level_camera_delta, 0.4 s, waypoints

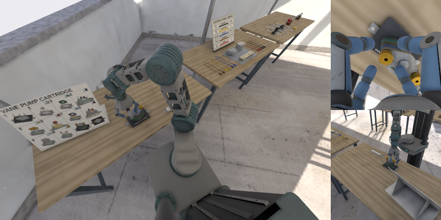R -237 609 392, 0 100 0, 84 0 55, 58, tips 0 -39 157, 40 0 157, 0 38 157, -39 0 157. Base. Camera 719, 0 83 56, 100 0 0

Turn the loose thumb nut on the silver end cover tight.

R500485500500500500502t500499500i501500500m500502501r499500500 B500500500
